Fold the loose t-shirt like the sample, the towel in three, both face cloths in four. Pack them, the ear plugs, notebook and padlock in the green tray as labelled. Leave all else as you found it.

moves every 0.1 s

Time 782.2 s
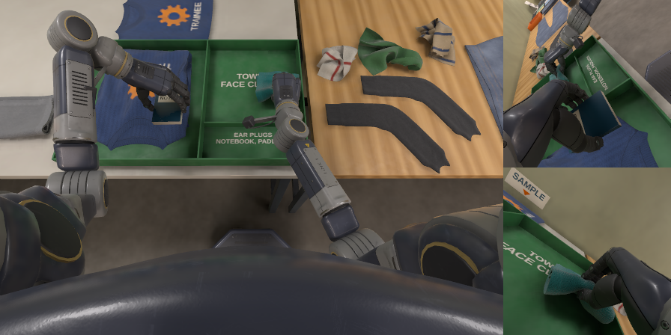C569 R523655375501580560500440580005t515531626i523550626m504551627r487547621l472549610e556629252 L448638347500600500400500501069t515495624i521411626m504411625r488411621l472415609e421615281 E500569

R501501495
R501503492499500501500
R500504490498500501500
R500505489
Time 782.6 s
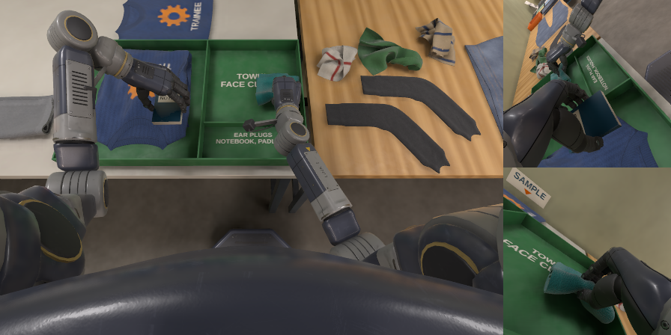C569 R523657373500581559501441581005t515531626i523550626m504551627r487547621l472549610e556629249 L448638347500600500400500501069t515495624i521411626m504411625r488411621l472415609e421615281 E500569

R500504489499500500500
R501503490499500500500
R501504490498500500500
R500505489
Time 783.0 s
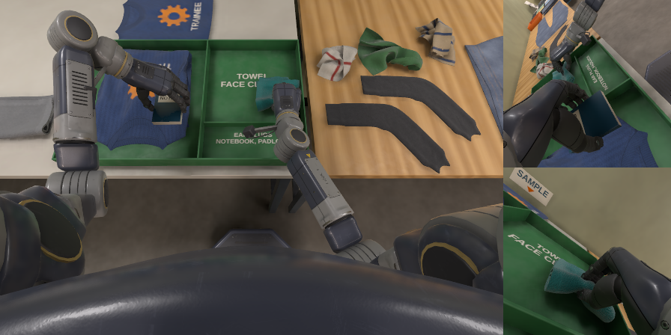C569 R523659368500582557501443582005t515531626i523550626m504551626r487547621l472549610e557629246 L448638347500600500400500501069t515495624i521411626m504411625r488411621l472415609e421615281 E500569

R500504489498500500500
R500504489
R501503490498500500500
R501503491
